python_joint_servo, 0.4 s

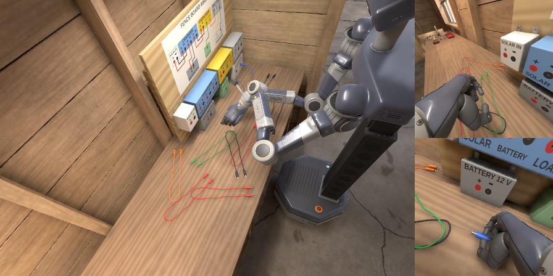R joints -52 38 47 64 -16 -51 15, 590 63 -4, 1 34 -94, 100 -3 0, 1, tips 18 34 106, 19 57 107, 7 44 66, -9 40 59, -21 40 53. L joints 35 67 -79 100 22 -109 129, 555 201 180, 42 -12 -90, -29 -96 0, 11, tips 17 -29 106, 18 -66 108, 6 -44 74, -10 -40 66, -21 -39 60. Torso joints 634. Base. Camera 201 833 1047, 37 -46 -81, -88 -44 -16
right.servo_j([-0.906, 0.658, 0.824, 1.122, -0.286, -0.897, 0.268])
right.gripper.move(0.001)
right.move_thumb(0.018, 0.034, 0.106)
right.move_index(0.019, 0.057, 0.107)
right.move_middle(0.007, 0.044, 0.066)
right.move_ring(-0.009, 0.040, 0.059)
right.move_little(-0.021, 0.040, 0.053)
left.servo_j([0.606, 1.166, -1.387, 1.749, 0.392, -1.910, 2.248])
left.gripper.move(0.011)
left.move_thumb(0.017, -0.029, 0.106)
left.move_index(0.018, -0.066, 0.108)
left.move_middle(0.006, -0.044, 0.074)
left.move_ring(-0.010, -0.040, 0.066)
left.move_little(-0.021, -0.039, 0.060)
torso.move(0.634)
base.move(0.000, 0.000, 0.000)

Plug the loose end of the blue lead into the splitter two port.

right.servo_j([-0.910, 0.673, 0.816, 1.164, -0.293, -0.950, 0.269])
right.gripper.move(0.000)
right.move_thumb(0.019, 0.038, 0.104)
right.move_index(0.020, 0.053, 0.106)
right.move_middle(0.007, 0.045, 0.063)
right.move_ring(-0.010, 0.041, 0.057)
right.move_little(-0.021, 0.041, 0.051)
left.servo_j([0.606, 1.165, -1.387, 1.750, 0.392, -1.910, 2.248])
left.move_ring(-0.010, -0.040, 0.065)
